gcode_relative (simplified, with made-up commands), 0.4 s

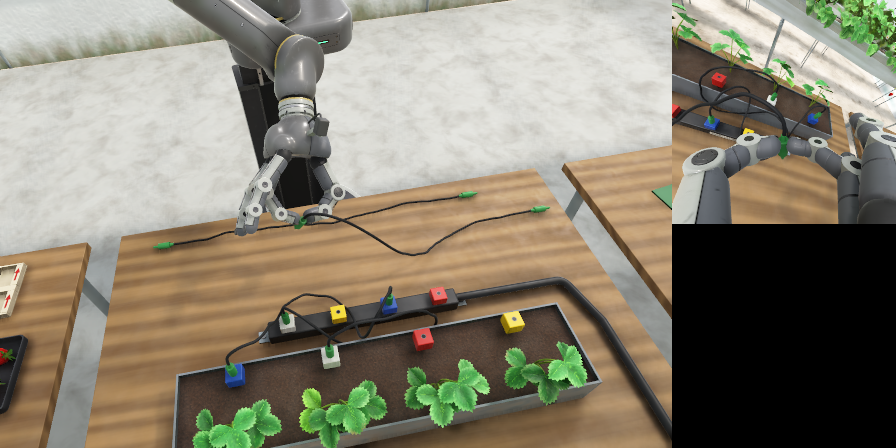R 628 -81 1065, 79 -22 -57, 1 -93 37, 6, tips 0 -16 157, 30 94 176, 0 13 160, -30 94 176. Base. Camera 1091 -137 1621, -61 15 -78, 30 95 -5

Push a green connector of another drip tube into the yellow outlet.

G91 G1 X37.3 Y21.9 Z-21.0 A6.8 B-11.1 C-10.8 S0.0
